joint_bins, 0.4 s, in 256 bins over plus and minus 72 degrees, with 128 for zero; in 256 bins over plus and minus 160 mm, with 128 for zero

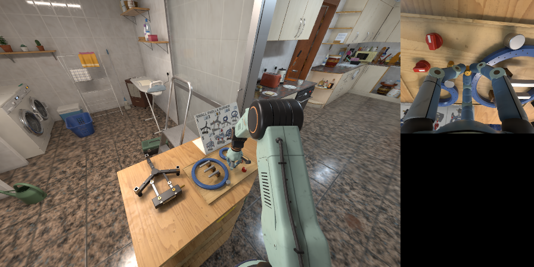R joints 26 38 96 4 41 -103, 471 -232 54, 0 0 -100, 26 97 0, 10, tips 0 -12 146, 11 7 146, -12 6 146. Torso joints 305. Base. Camera 50 174 713, 74 -33 -59, -41 -91 0

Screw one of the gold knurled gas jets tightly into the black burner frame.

115 117 131 126 135 115 0 128 128 128 128 128 128 128 128 128 128 128 128 128
